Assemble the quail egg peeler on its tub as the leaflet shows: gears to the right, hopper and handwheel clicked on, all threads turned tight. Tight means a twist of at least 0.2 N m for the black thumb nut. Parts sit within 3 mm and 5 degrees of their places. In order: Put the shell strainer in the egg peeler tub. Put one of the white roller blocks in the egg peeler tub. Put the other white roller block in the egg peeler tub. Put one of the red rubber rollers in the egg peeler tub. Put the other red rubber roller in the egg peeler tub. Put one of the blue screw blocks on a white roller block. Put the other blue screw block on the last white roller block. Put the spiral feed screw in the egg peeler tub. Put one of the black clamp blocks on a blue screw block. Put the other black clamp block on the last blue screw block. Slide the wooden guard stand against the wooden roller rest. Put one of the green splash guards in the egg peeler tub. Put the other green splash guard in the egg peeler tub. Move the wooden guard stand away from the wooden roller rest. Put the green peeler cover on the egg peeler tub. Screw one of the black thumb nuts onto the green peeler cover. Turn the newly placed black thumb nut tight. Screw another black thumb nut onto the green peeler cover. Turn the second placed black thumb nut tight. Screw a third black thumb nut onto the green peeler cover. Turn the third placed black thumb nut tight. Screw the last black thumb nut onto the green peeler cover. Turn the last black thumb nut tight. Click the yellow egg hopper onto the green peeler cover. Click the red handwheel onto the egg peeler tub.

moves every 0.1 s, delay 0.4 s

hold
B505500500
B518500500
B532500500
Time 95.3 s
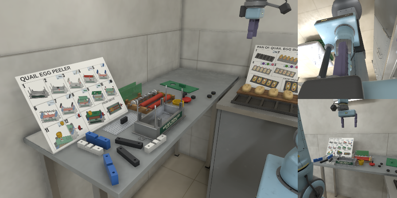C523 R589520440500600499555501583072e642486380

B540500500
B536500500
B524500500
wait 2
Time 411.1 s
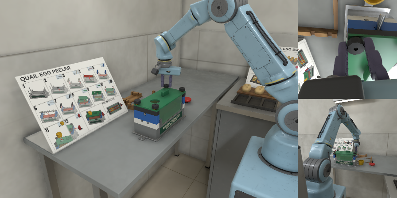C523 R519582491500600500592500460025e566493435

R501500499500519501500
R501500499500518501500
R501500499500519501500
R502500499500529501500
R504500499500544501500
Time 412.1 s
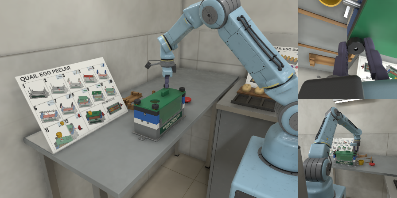C523 R522582492500600500487500401025e557496428

R501500498500520500500
hold
hold
R500500500500499500511
hold
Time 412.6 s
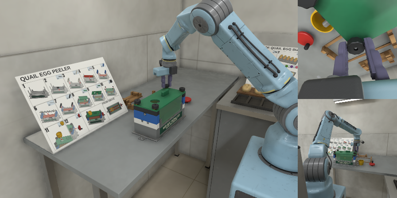C523 R524582491500600500413500450025e549500420

hold
hold
R499500501500495500500
R499500504500474500500
R498500506500453500500
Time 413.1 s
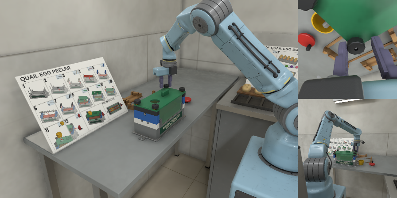C523 R524582491500600500413500450036e549500419

R496500506500444500500
R494499504500442500500
R492499502500443500500
R492500500500444500500
R492500499500443500500
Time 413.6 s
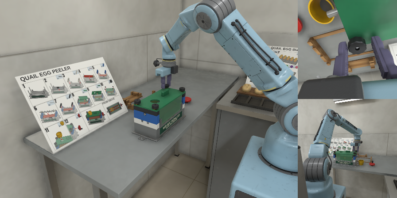C523 R524582492500600500445500416036e552499423

R493500497500442500500
R494500495500443499500
R494500494500444499500
R496500493500444500500
R498500493500443500500
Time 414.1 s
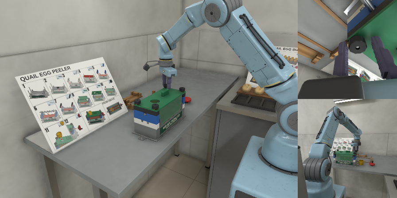C523 R520582493500600500549500413036e560495431

R500500492500444500500
R500500492500443500500
R503500493500444499500
R504500493501443499500
R505500494500443500500
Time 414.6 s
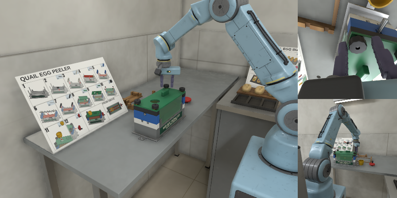C523 R518582489500600500600500501036e566493436

R507500496500444500500
R508500498500443500500
R508500498500443500500
R507500500500444499500
R507500502500445499500
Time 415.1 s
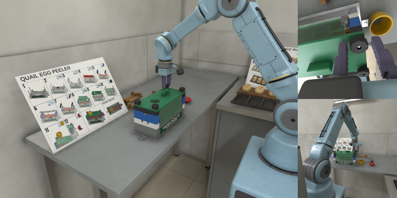C523 R520582486500600500547500588036e574490440

R507500504500446500500
R507500505500446500500
R505500506500446500500
R503501506500446500500
R500500507500446500500
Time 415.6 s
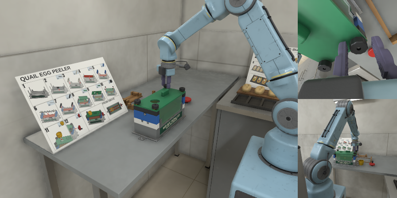C523 R524582486500600500446500584036e582490445

R497500507500446499464
R497500505500461499500
R498500502500484500500
hold
hold
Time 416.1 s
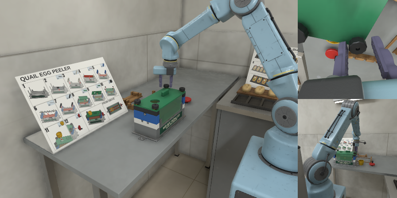C523 R525582489500600500400500499036e588491452

hold
hold
hold
R499501497500523501500
R499501495500546501500
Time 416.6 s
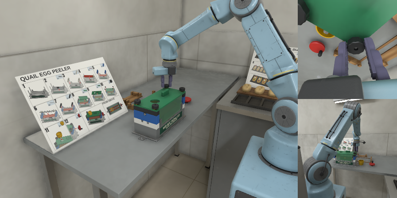C523 R525582490500600500403500474025e589493455

R498501494500554501500
R498500495500555501500
R497500495500555501500
R496500496500554501500
R495500497500555501500
R495500498500555500500
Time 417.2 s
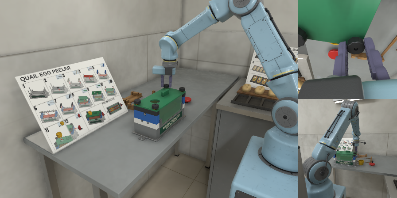C523 R525582488500600500404500527025e586491451

R495500499500555500500
R495500500500556500500
R495500501500557500500
R495500502500557500500
R496500503500557500500
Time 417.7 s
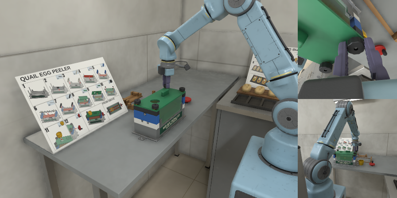C523 R522582486500600500473500596025e580490444

R497500504500558501500
R498500504500558501500e489503494
R499500505500558500500
R500500504499548500500
R500500498500488500500
